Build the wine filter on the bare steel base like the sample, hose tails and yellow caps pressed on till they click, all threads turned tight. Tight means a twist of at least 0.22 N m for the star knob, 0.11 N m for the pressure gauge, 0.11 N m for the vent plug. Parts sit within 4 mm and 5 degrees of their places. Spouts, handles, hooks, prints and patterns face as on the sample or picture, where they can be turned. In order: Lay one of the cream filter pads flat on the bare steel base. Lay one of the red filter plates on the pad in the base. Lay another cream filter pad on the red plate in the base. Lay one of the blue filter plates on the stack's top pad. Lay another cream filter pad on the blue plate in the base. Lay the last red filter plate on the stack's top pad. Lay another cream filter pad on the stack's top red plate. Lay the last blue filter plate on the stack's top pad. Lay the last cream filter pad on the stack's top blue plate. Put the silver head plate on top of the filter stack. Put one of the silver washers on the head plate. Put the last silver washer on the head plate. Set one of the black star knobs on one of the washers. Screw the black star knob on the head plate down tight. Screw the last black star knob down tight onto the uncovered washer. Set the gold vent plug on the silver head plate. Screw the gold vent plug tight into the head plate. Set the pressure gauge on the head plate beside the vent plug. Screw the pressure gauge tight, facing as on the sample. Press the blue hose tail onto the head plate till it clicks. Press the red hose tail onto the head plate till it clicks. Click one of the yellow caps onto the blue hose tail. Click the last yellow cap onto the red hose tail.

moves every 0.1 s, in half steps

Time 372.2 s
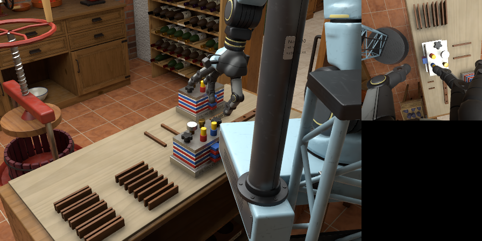C531 R527631492482598499450492586055t500460676i530624657m500538679r470624657e571465441

hold
hold
hold
hold
hold
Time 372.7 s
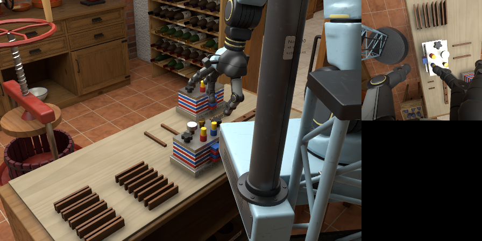C531 R527631492482598499450492586055t500460676i530624657m500538679r470624657e571465441

done
